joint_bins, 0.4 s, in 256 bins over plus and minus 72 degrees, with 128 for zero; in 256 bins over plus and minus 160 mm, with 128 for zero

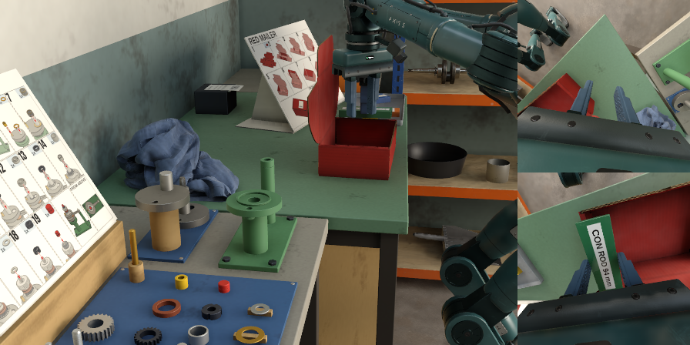R joints 101 20 -92 97 -80 91 -103, 434 -34 114, 0 -1 -100, 2 100 -1, 45. L joints 118 65 -98 105 106 -104 -10, 414 325 199, 0 -1 -100, 78 62 -1, 37. Torso joints 287. Base. Camera 309 1572 523, 23 -91 -34, -97 -24 -3

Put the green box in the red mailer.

126 89 128 91 127 127 129 87 128 128 128 128 128 128 128 86 128 128 128 128
